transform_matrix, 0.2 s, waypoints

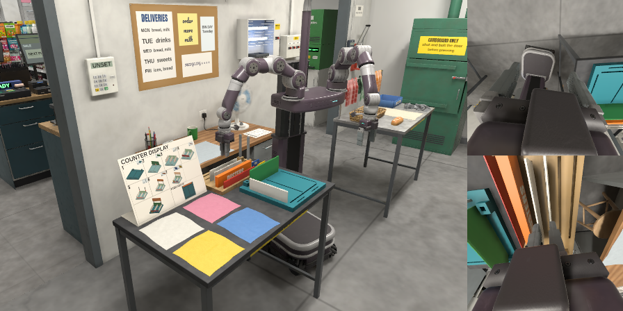R 21 -634 150, 1 0 -100, -94 -33 -1, 18. L 457 -25 224, 0 0 -100, 0 -100 0, 94. Base. Camera 1468 -1557 832, -77 52 -37, 56 83 -1
right matrix: 0.334 -0.942 0.009 0.021 -0.942 -0.334 0.002 -0.634 0.001 -0.009 -1.000 0.150; gripper: 0.018
left matrix: 1.000 0.000 -0.002 0.457 0.000 -1.000 0.002 -0.025 -0.002 -0.002 -1.000 0.224; gripper: 0.094
base: 0.000 0.000 0.000

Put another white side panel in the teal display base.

right matrix: 0.274 -0.962 0.009 0.008 -0.962 -0.274 0.000 -0.635 0.002 -0.009 -1.000 0.124
left matrix: 1.000 0.000 -0.003 0.458 0.000 -1.000 0.003 -0.025 -0.003 -0.003 -1.000 0.224
